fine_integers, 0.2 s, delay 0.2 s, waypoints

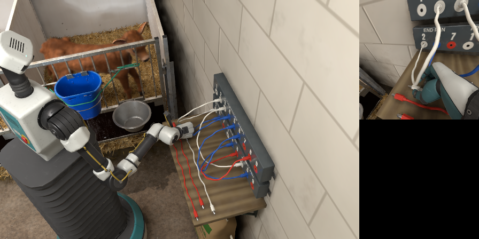R 529 -305 35, 40 55 -73, 81 -58 0, 11, tips 15 28 124, 15 65 126, 7 44 74, -10 40 66, -21 39 60. Base. Camera -338 -1050 1350, 50 45 -74, 62 -79 -5
52873,-30472,3541,-23598,-12101,-9286,1109,1523,2824,12405,1513,6477,12565,668,4390,7444,-981,4031,6609,-2093,3874,5962,0,0,0

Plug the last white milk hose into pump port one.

53255,-30414,920,-23607,-12113,-9271,1195,1534,2767,12417,1478,6540,12556,664,4395,7459,-1002,4044,6552,-2070,3949,5913,-4,-12,5
